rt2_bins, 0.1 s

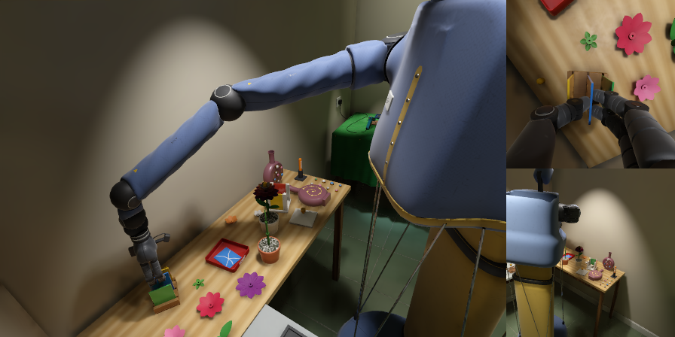R 925 114 126, -3 5 -100, -48 87 6, 0, tips 0 -11 176, 15 9 178, -15 9 178. Base. Camera 415 699 883, 16 -86 -48, -99 -12 -12

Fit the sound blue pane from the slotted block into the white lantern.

0 127 129 145 128 128 128 255 128 128 128 128 128 128 128 128 128 128 128 128
